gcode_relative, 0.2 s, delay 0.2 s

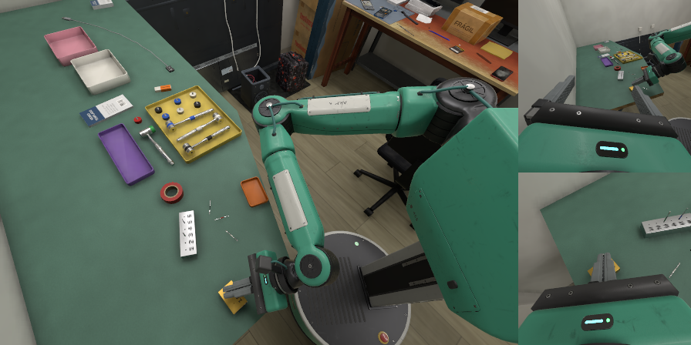R 568 48 936, 81 10 -57, 13 -99 1, 1. L 600 376 1167, 36 -92 -13, -90 -30 -33, 110. Camera 546 107 1524, -9 -53 -84, -100 7 6

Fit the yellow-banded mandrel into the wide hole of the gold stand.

T1 G91 G1 X-0.3 Y0.0 Z-0.9 A0.0 B0.0 C0.0 S0.0
